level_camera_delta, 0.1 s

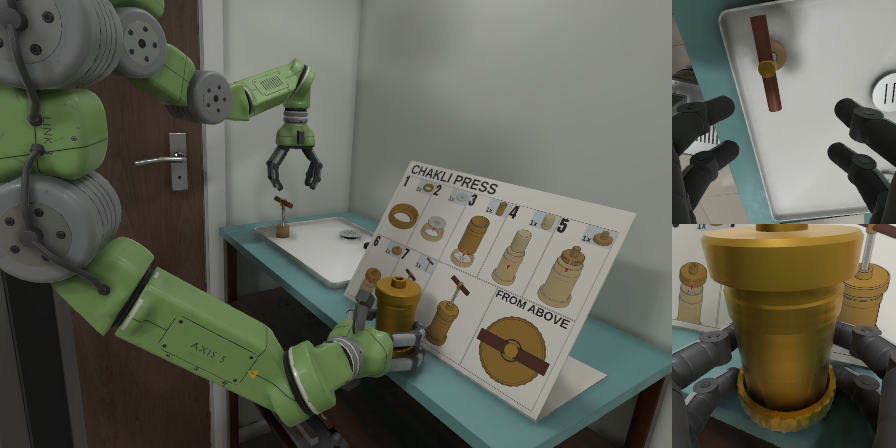R 112 381 668, 54 18 82, 83 0 -55, 52, tips 19 -32 147, 18 35 146, -18 42 146, -18 -40 146. L -92 254 1157, 0 100 -1, 92 0 39, 69, tips 19 43 146, 18 -43 147, -18 -42 147, -18 43 147. Base. Camera 411, 2 29 96, 100 -5 0

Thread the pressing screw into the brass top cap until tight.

R500500500501500500485t500533488i499453479m499450481r499548482 L476514525501484500501t500500500i500499500m500500500r500500500 B500500500
